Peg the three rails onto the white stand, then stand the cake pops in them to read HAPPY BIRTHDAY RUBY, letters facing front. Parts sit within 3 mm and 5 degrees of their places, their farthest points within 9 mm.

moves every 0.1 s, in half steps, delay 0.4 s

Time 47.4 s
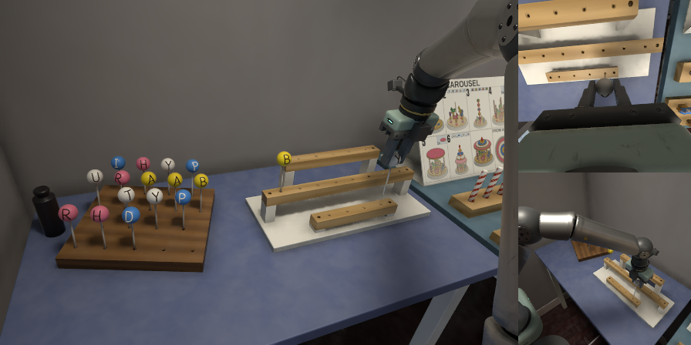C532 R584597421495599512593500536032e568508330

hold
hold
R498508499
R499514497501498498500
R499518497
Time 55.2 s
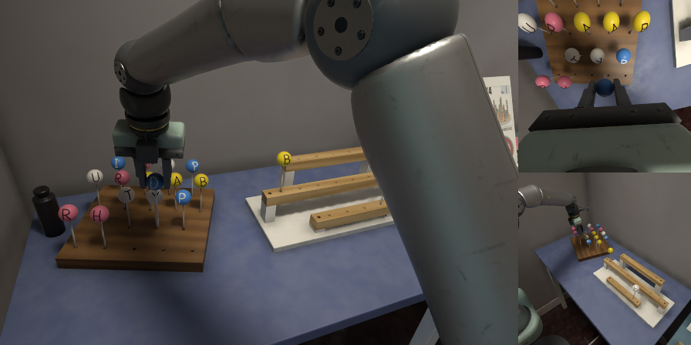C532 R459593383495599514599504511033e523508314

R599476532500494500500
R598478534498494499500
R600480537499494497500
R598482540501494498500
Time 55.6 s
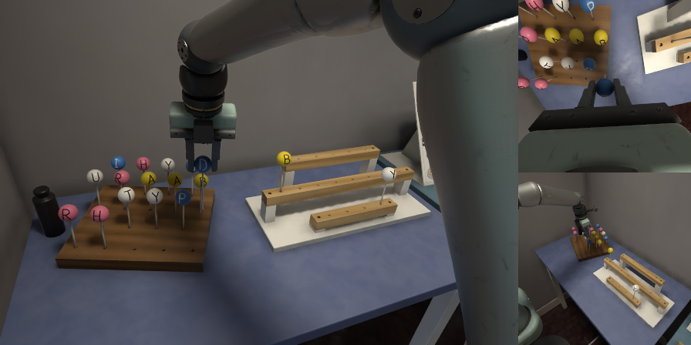C532 R480586390495599513599503515033e534502312

R597484538501494498500
R596484540501494498500
R597486542501494498500
R598488545500494500500
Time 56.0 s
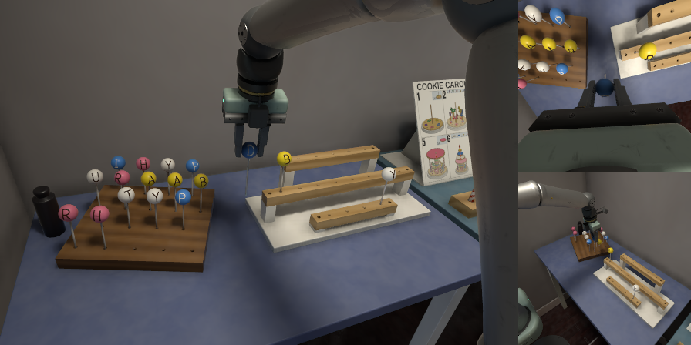C532 R502581397495599513598503520033e543499311

R597490544500494500500
R594492545501494498500
R593494547501494498500
R594496551501494498500
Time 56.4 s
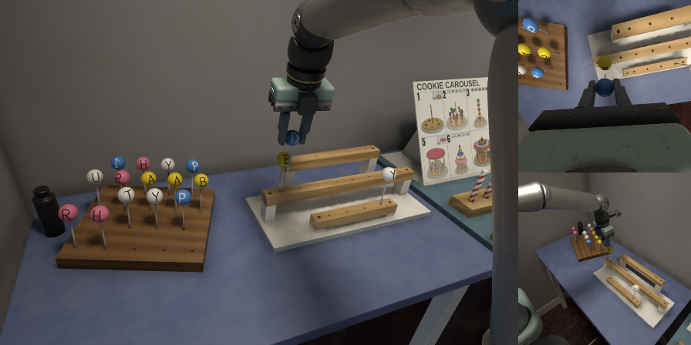C532 R524578406495599513597502525033e550499314

R593498553501494498500
R590502554500496500500
R590508556500496500500
R585518557501496498500
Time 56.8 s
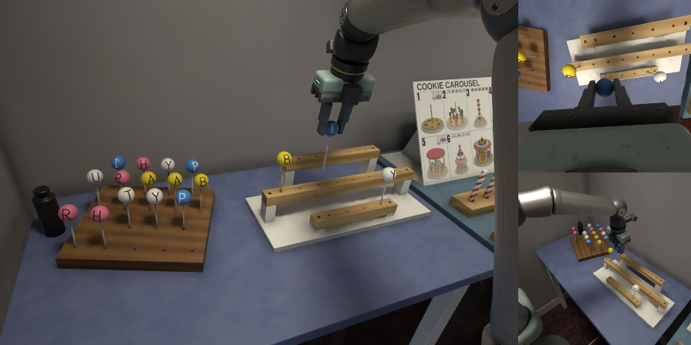C532 R545576416495599512596501530033e556502320

R572532547501496498500
R553542534
R531546519
R512542507
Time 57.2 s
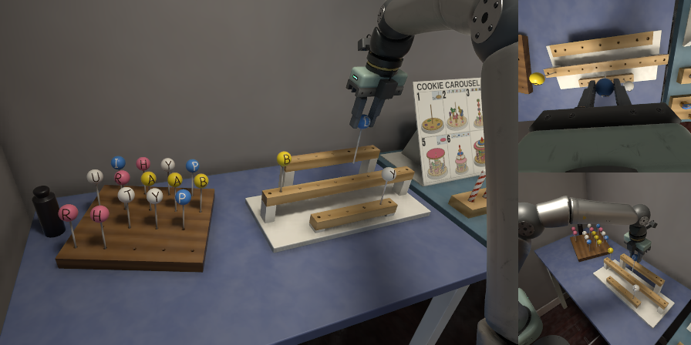C532 R566576429495599512594501533033e563509332

R503526499
R501510498
hold
R500500500500498500500
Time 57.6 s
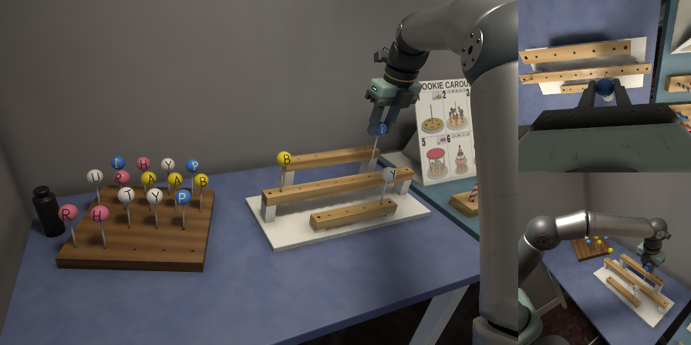C532 R578585436495599512594501535033e568517340

hold
hold
R498508499
R498516499
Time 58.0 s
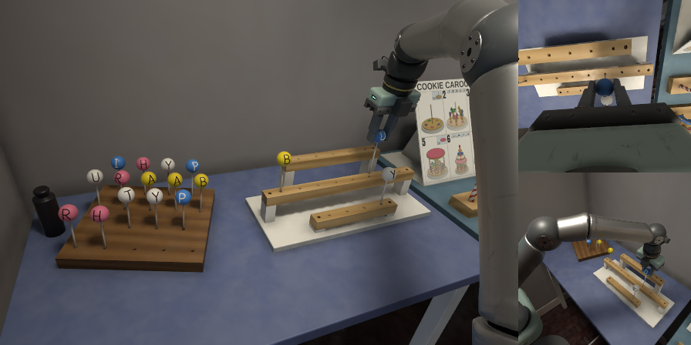C532 R578588436495599512594500535033e568517341

R499518502
R500518500
R501522498
R500524500
